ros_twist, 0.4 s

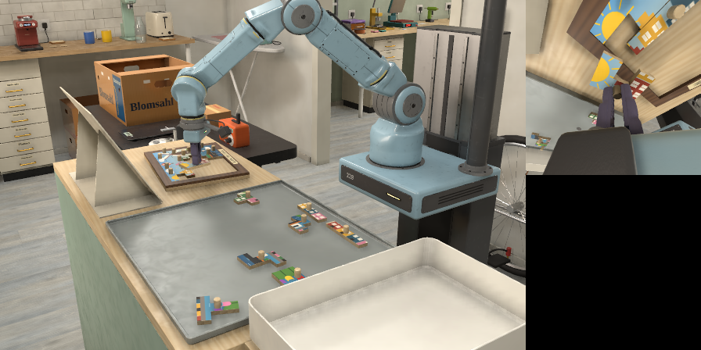R 609 -169 941, 0 0 -100, -67 -74 0, 10. Base. Camera 1134 1109 1417, -46 -81 -36, -86 50 -2

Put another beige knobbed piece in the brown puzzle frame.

twist: {linear: {x: 0.009, y: -0.070, z: -0.054}, angular: {x: 0.00, y: 0.00, z: -0.63}}
gripper: {position: 0.000}
cmd_vel: {linear: {x: 0.000, y: 0.000}, angular: {z: 0.000}}
